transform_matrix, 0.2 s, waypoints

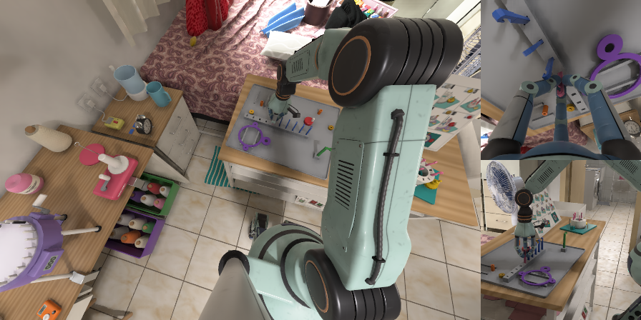R 510 188 69, -1 0 -100, -42 91 1, 5, tips 0 -9 148, 9 5 147, -10 7 148. Base. Camera 26 225 704, 35 10 -93, 26 -96 0
matrix: -0.907 -0.421 -0.007 0.510 -0.421 0.907 0.004 0.188 0.005 0.006 -1.000 0.069; gripper: 0.005; thumb: 0.000 -0.009 0.148; index: 0.009 0.005 0.147; middle: -0.010 0.007 0.148
base: 0.000 0.000 0.000

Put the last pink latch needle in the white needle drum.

matrix: -0.907 -0.421 -0.007 0.510 -0.421 0.907 0.004 0.188 0.005 0.007 -1.000 0.081; gripper: 0.000; thumb: 0.000 -0.003 0.145; index: 0.006 0.003 0.145; middle: -0.004 0.003 0.145
